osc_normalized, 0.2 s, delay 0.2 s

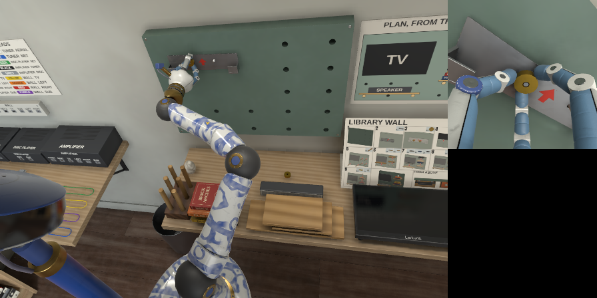R 750 169 552, 100 1 0, 1 -99 10, 25, tips 0 -16 146, 22 12 147, -17 9 147. Base. Camera -204 -298 1186, 63 28 -73, 22 -96 -18

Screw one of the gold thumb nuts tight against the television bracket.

[0.000, 0.000, 0.000, 0.000, 0.000, 0.000, 0.44, 0.000, -0.062, 0.001, 0.029, 0.021, 0.003, -0.043, 0.028, 0.004, 0.000, 0.000, 0.000]
